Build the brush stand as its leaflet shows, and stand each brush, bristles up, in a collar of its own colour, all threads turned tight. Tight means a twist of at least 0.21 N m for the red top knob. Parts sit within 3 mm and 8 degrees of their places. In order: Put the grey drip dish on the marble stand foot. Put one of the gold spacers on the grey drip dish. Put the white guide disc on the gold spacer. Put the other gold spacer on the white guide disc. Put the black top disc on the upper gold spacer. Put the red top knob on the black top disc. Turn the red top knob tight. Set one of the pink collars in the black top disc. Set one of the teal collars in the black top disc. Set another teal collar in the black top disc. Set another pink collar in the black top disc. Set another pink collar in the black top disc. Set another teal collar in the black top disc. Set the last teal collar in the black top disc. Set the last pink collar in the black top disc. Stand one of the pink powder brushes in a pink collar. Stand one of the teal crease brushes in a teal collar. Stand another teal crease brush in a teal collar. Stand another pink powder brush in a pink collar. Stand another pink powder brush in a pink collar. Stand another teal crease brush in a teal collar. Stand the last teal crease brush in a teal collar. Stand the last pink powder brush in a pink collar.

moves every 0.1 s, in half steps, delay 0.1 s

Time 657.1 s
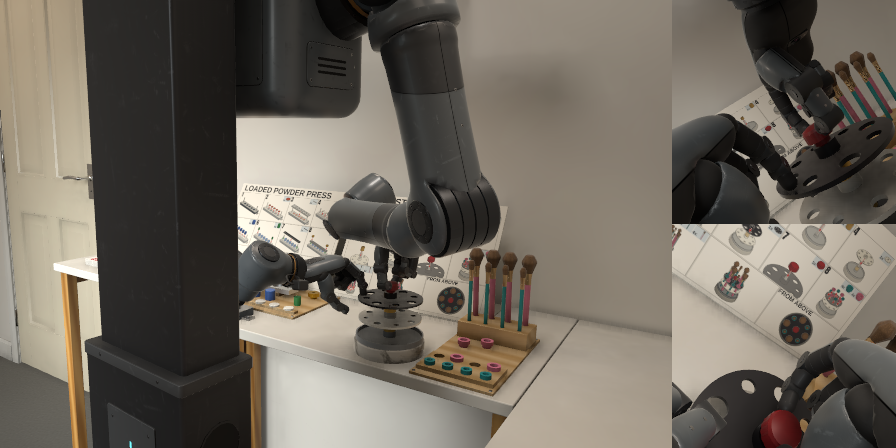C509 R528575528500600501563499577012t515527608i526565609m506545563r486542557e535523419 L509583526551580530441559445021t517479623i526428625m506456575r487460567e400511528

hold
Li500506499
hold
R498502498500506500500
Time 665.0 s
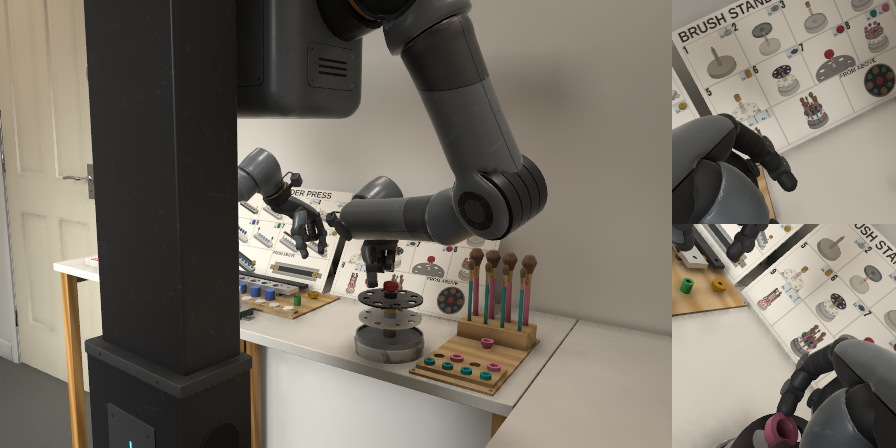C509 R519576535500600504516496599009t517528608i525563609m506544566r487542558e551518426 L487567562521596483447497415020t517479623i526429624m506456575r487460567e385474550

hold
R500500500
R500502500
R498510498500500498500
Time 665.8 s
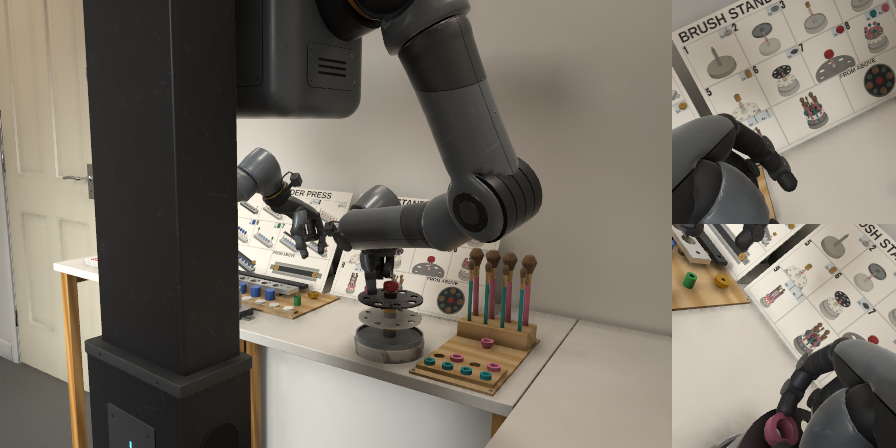C509 R518579535502600506515494599009t517528608i525563609m506544566r487542558e549518425 L487567562521596483447497415020t517479623i526429624m506456575r487460567e385474550

hold
R500502500
hold
Rt501502499
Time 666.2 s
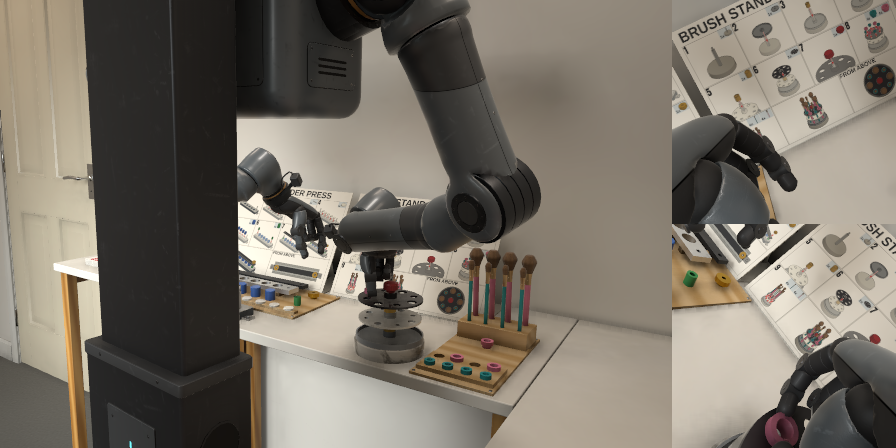C509 R518580535502600506515494599009t517528607i525563609m506544566r487542558e549519425 L487567562521596483447497415020t517479623i526429624m506456575r487460567e385474550

R500502500t501501500i500499500
R500504500t500499500i500501500
Rt500498500i500501500
Rt500497500i500502499
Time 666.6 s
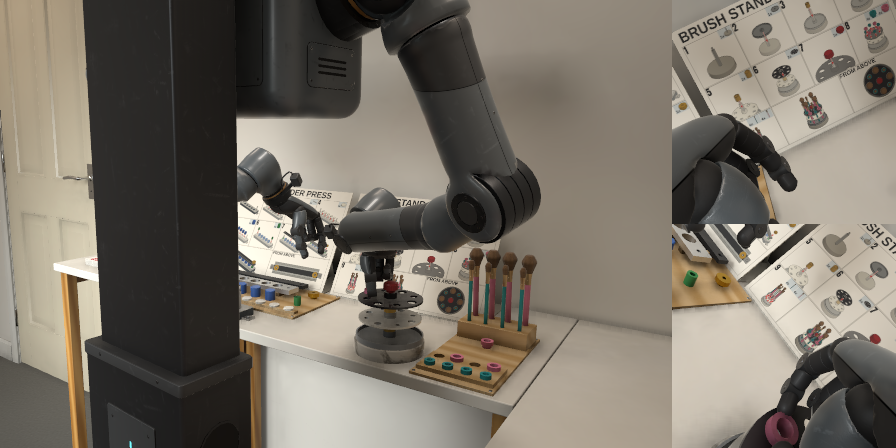C509 R518581535502600506515494599010t517528607i525564610m506544566r487542558e549519425 L487567562521596483447497415020t517479623i526429624m506456575r487460567e385474550

Rt500496501i500502500
R500500500t500494502i500505500
R500484498t500494501
R501466496t500496501i500501500
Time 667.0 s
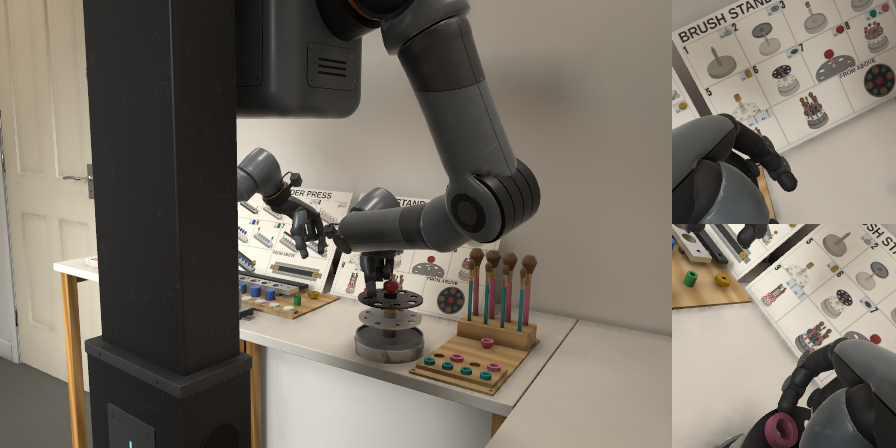C509 R518580535502600506515494599016t517523608i526567609m506544566r487542558e549519425 L487567562521596483447497415020t517479623i526429624m506456575r487460567e385474550

R510442490500504502500t500501500i500500499m500500503r500499503
R521426480499510504500t500503500i500499500m500500506r500499505e525484477
R531430468501514504500m500500506r500499506e526482465
R539444459501516506500t500502500m500500506r500499505 L500500498
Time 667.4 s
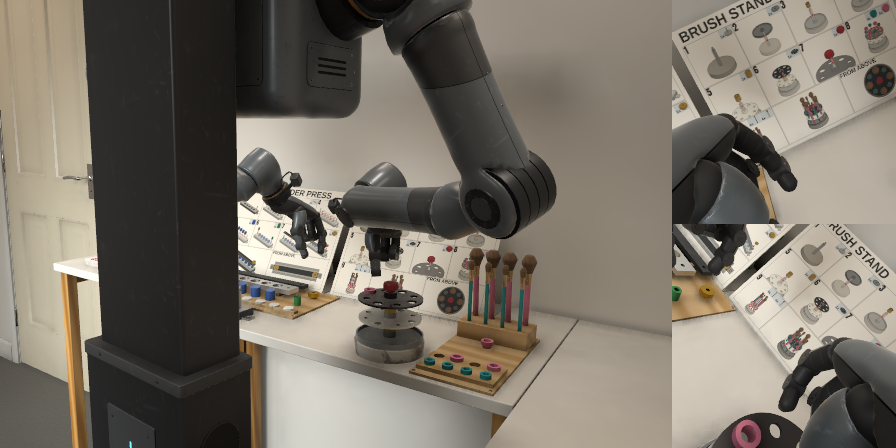C509 R521567532500600506520494598016t517523608i526568609m506544570r487541562e552517422 L487567562521596483447497415020t517479623i526429624m506456575r487460567e385474550

R549482451501516506500
R555524444501516506500r500500502
R558552441501518506500m500500501
R560564439501518506500r500500501
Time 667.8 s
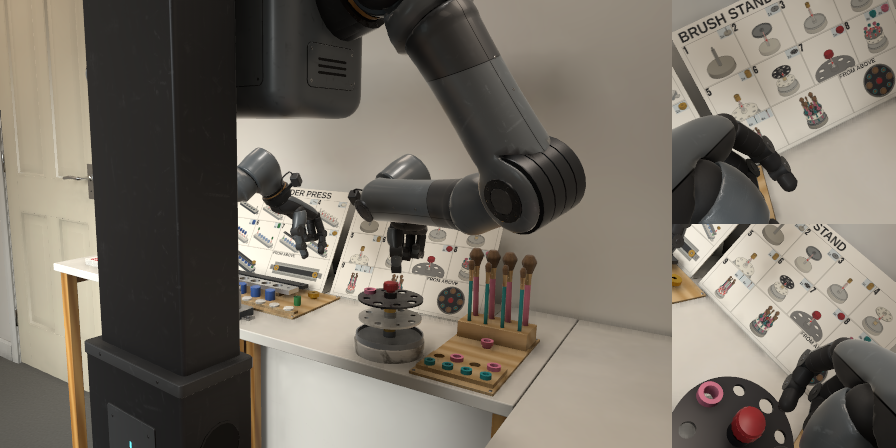C509 R532566521495600507533495594015t517525608i526568609m506544574r487540566e555513409 L487567562521596483447497415020t517479623i526429624m506456575r487460567e385474550

R560566439501516506500e494478443
R561568437501516506500e492480449
R560568439503518507500e487486454
R560568439503518507500e482490461
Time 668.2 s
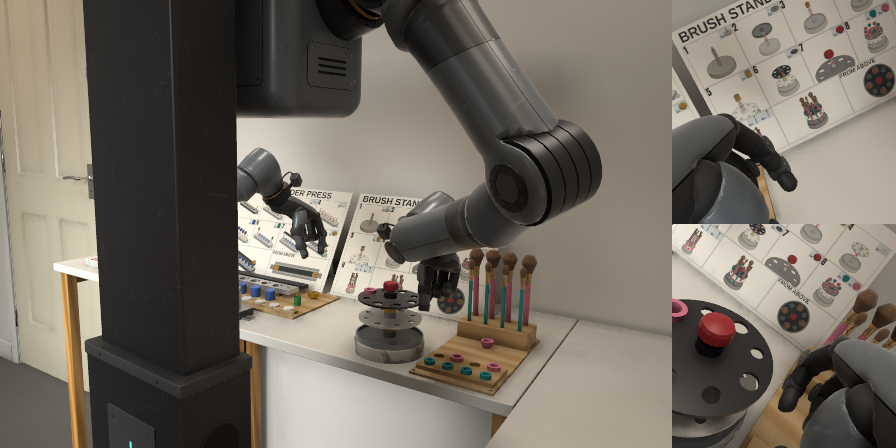C509 R543579509491599508544496590014t517525608i526568609m506544575r487540567e553508396 L487567562521596483447497415020t517479623i526429624m506456575r487460567e385474550

R558564441501516506500e478492469
R553558444501514506500
R542546458501512504500
R529530471500510502500
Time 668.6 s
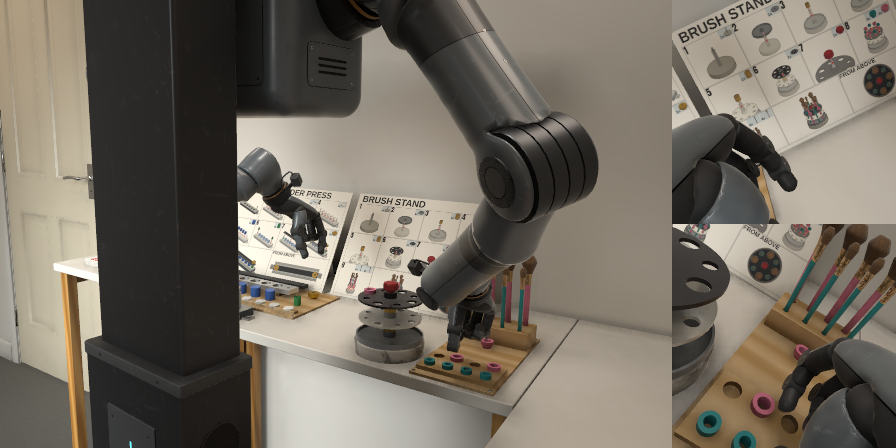C509 R557595495486598511556498583014t517525608i526568609m506544575r487540567e548506389 L487567562521596483447497415020t517479623i526429624m506456575r487460567e385474550

R515516487
hold
R500500500500500500500
hold
R500502500
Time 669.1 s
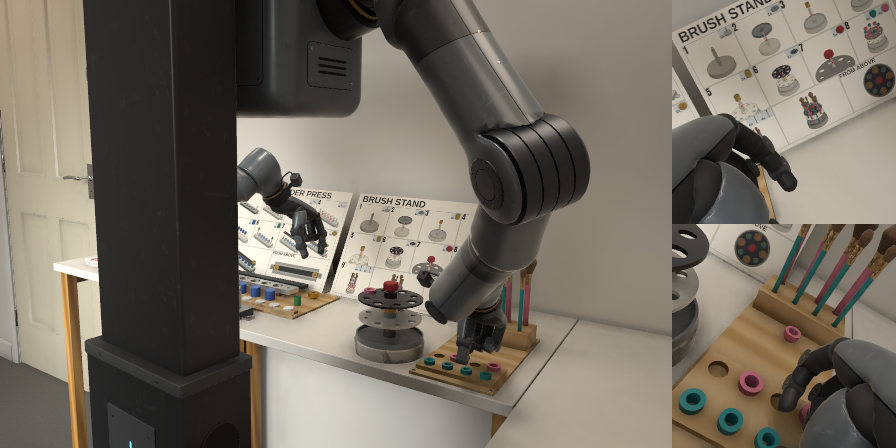C509 R560598493486598512558499581014t517525608i526568609m506544575r487540567e546507388 L487567562521596483447497415020t517479623i526429624m506456575r487460567e385474550

R502512502
R501522506
R500526508
R501526506502500500500t501503500i500497500
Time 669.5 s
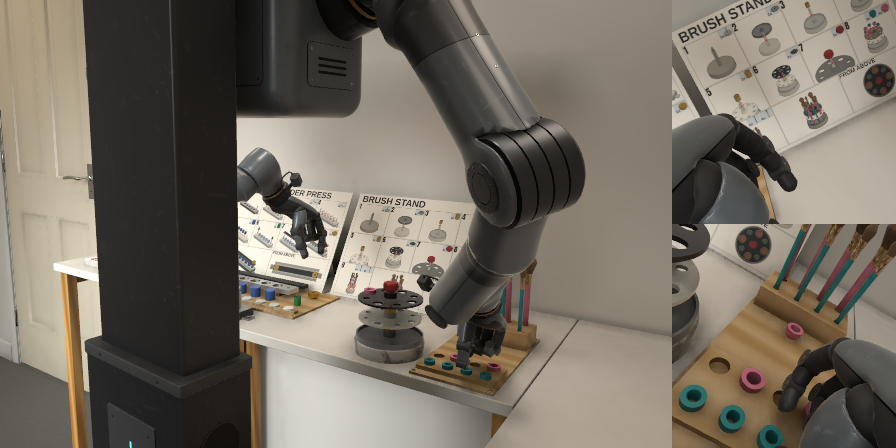C509 R560600493486598512558499581014t517525608i526568609m506544575r487540567e545508390 L487567562521596483447497415020t517479623i526429624m506456575r487460567e385474550

R502526502t500505500i499495500
R500522500i499495500
R500512500i500495500
Rt500502500i499494500
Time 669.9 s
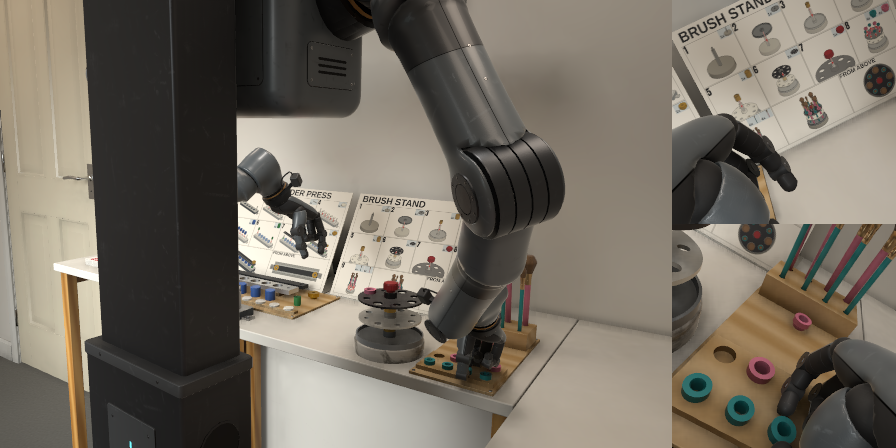C509 R560606494486598513558498581009t517528608i525563609m506544575r487540567e542512392 L487567562521596483447497415020t517479623i526429624m506456575r487460567e385474550

Rt500500501i500499499
Rt500499500i500498499
Rt501501499i500498498m500500497r500500497
hold
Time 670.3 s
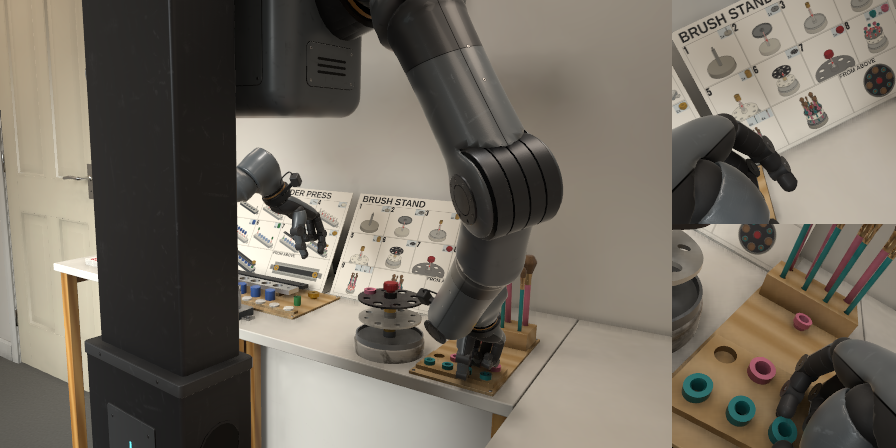C509 R560606495486598513558498581007t517528607i525561609m506544575r487540567e542512393 L487567562521596483447497415020t517479623i526429624m506456575r487460567e385474550

Rt500503500i499496499m500500497r500500497
Rm500500497r500500497
R500502500i500496499m500500497r500500497
R500494500m500500497r500500497
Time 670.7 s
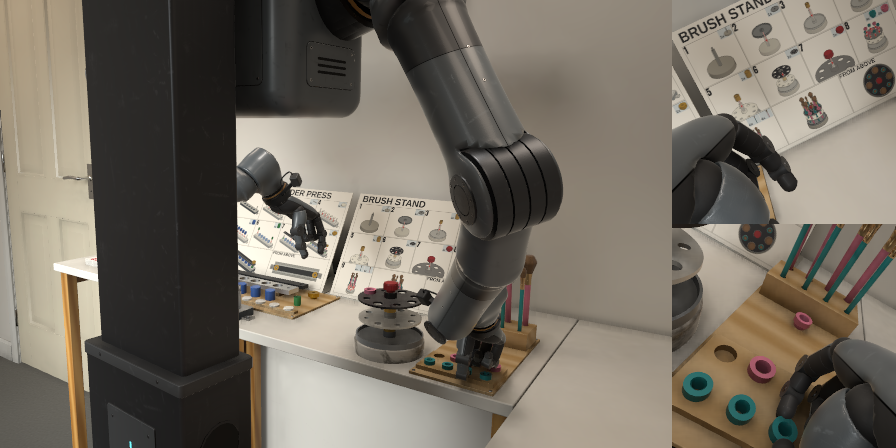C509 R560606494486598513558498581006t517529607i525560609m506544571r487540563e542512393 L487567561521596483447497415020t517479623i526429624m506456575r487460567e385474550

R500484500m500500497r500500497
R496466507m500500497r500501498
R489450514t501501499i500498499
R478432526m500500501r500501501e536478495
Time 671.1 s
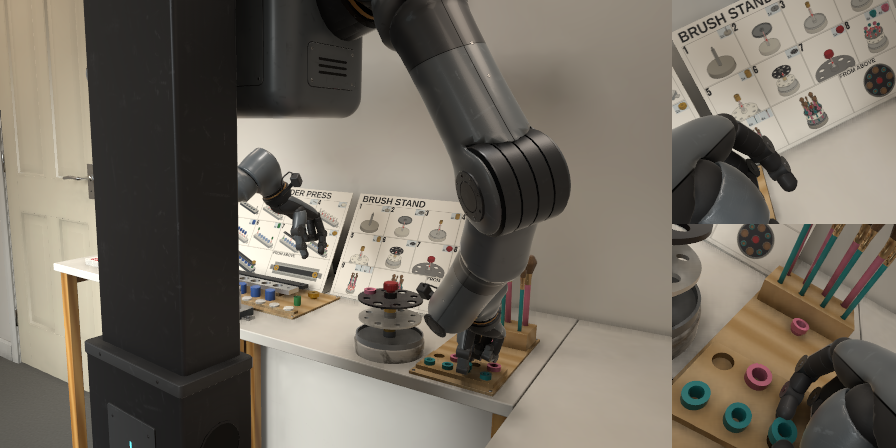C509 R560603495486598512558498581006t517529608i525560609m506544568r487540560e544510391 L487567562521596483447497415020t517479623i526429624m506456575r487460567e385474550

R469416538e538480502
R466410546e529488508
R465412548
R463418549i500497499
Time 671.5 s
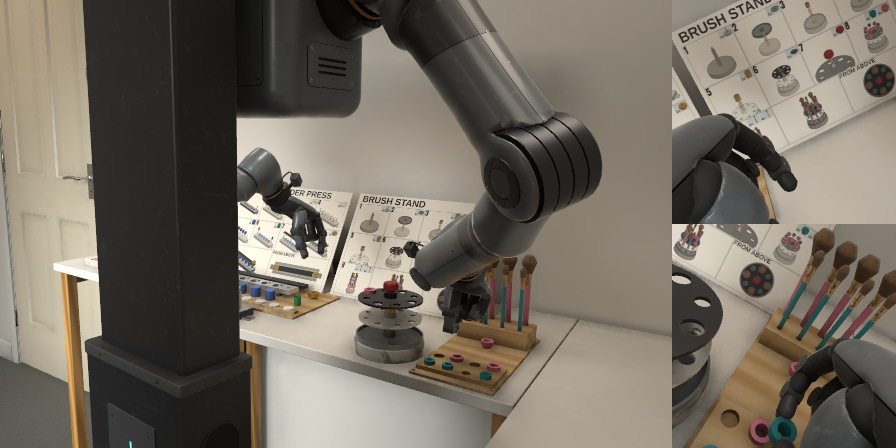C509 R555587501486598513558498581006t518529607i525560609m506544568r487541560e551506391 L487567562521596483447497415020t517479623i526429624m506456575r487460567e385474550

R460426553
R454440560t500501500r500500501
R451454567
R445470576m500500501e489538578
